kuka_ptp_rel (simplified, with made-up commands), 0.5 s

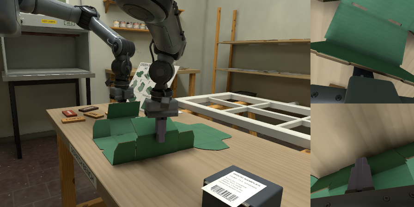R joints 72 41 -96 96 -73 -15 64, 456 -223 75, 0 0 -100, -98 19 0, 0. L joints 84 23 -116 94 -62 -7 84, 447 122 63, 0 1 -100, -97 -22 0, 0. Torso joints 489. Camera 124 -830 339, 44 87 -22, 89 -45 2

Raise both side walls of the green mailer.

R: PTP_REL {A1 -2.00, A2 -2.40, A3 -0.82, A4 -2.72, A5 2.14, A6 -1.28, A7 -0.60}
L: PTP_REL {A1 -1.21, A2 -7.43, A3 1.04, A4 -4.81, A5 -0.92, A6 0.91, A7 3.15}
L: GRIP(1.4)
